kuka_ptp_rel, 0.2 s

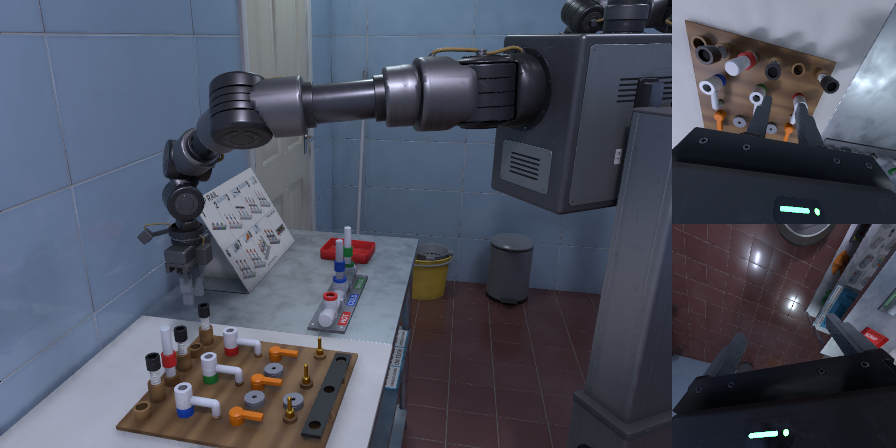R joints 120 43 -105 123 -84 22 168, 445 -282 450, 0 0 -100, 0 100 0, 110. L joints 85 73 -119 65 -58 13 -39, 399 699 177, 0 0 -100, 82 -57 0, 34. Torso joints 935. Camera -646 788 682, 88 -35 -33, -37 -93 -1

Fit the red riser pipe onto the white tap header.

R: PTP_REL {A1 0.00, A2 0.03, A3 -0.02, A4 -0.04, A5 -0.01, A6 0.00, A7 -0.07}
L: PTP_REL {A1 -2.05, A2 0.87, A3 -2.64, A4 -5.30, A5 3.35, A6 4.44, A7 -4.04}
